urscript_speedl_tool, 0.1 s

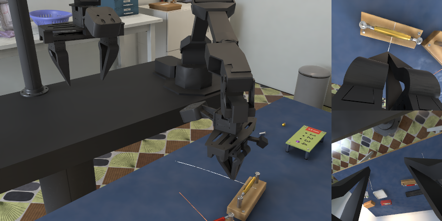R -154 226 597, -3 100 -2, 82 4 57, 66. L 135 417 542, 3 100 -3, -58 0 -82, 0. Camera 1268, 0 45 89, 100 0 0

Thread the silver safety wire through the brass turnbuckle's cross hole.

speedl(in_tool([0.000, 0.000, 0.000, 0.00, 0.00, 0.00]), a=5) # right
rq_move(0) # right
speedl(in_tool([0.062, -0.005, 0.002, 0.00, 0.00, 0.00]), a=5) # left
rq_move(255) # left
